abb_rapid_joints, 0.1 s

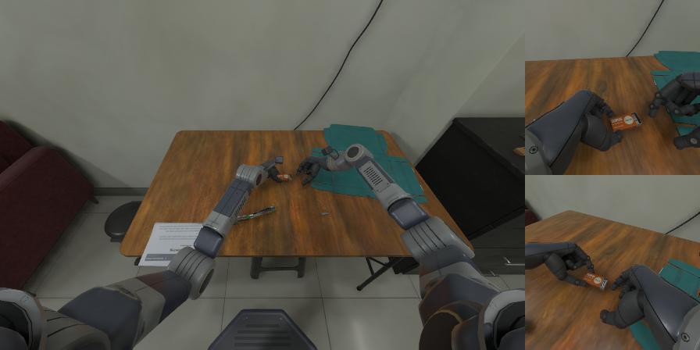R joints 35 58 -66 48 90 -58 -7, 630 -161 45, -23 53 -81, 96 27 -10, 27, tips 15 18 125, 15 76 126, 6 43 74, -10 40 66, -21 39 60. L joints -16 37 -11 57 10 -43 46, 650 -69 27, 11 -58 -81, -98 -18 0, 13, tips 16 -27 124, 15 -65 125, 7 -45 62, -11 -43 56, -22 -42 51. Torso joints 530. Base. Head 0 48. Camera 114 -1 640, 67 0 -75, 0 -100 0
T_ROB_R: MoveAbsJ [35.3,58.0,-66.1,48.2,89.8,-57.6,-7.3], vmax, fine, tool0;
T_ROB_R: g_MoveTo 26.9;
T_ROB_R: Set_thumb [15.2,17.6,124.8];
T_ROB_R: Set_index [14.9,75.8,125.6];
T_ROB_R: Set_middle [6.1,43.1,74.0];
T_ROB_R: Set_ring [-9.7,40.4,65.7];
T_ROB_R: Set_little [-21.2,39.2,59.6];
T_ROB_L: MoveAbsJ [-15.5,37.1,-11.0,56.7,9.7,-43.1,46.3], vmax, fine, tool0;
T_ROB_L: g_MoveTo 13.4;
T_ROB_L: Set_thumb [16.3,-26.6,124.2];
T_ROB_L: Set_index [15.4,-64.7,125.0];
T_ROB_L: Set_middle [6.6,-45.3,62.1];
T_ROB_L: Set_ring [-10.6,-43.4,55.7];
T_ROB_L: Set_little [-21.8,-41.8,50.8];
Set_torso [530.5];
Set_base [0.0,0.0,0.0];
Set_head [0.0,48.0];

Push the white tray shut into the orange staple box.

T_ROB_R: MoveAbsJ [32.8,58.4,-64.8,44.4,91.2,-57.6,-9.1], vmax, fine, tool0;
T_ROB_R: g_MoveTo 26.6;
T_ROB_R: Set_thumb [15.1,17.6,124.8];
T_ROB_R: Set_index [14.8,75.9,125.6];
T_ROB_R: Set_middle [6.0,43.2,74.1];
T_ROB_R: Set_ring [-9.7,40.4,65.8];
T_ROB_R: Set_little [-21.4,38.7,59.7];
T_ROB_L: MoveAbsJ [-15.7,36.6,-10.9,55.3,9.6,-41.2,46.3], vmax, fine, tool0;
T_ROB_L: g_MoveTo 0.0;
T_ROB_L: Set_thumb [17.6,-41.5,120.3];
T_ROB_L: Set_index [17.4,-51.4,121.0];
T_ROB_L: Set_middle [6.6,-45.4,62.6];
T_ROB_L: Set_ring [-10.3,-43.1,55.7];
T_ROB_L: Set_little [-21.7,-41.7,50.5];
Set_head [-0.1,48.1];
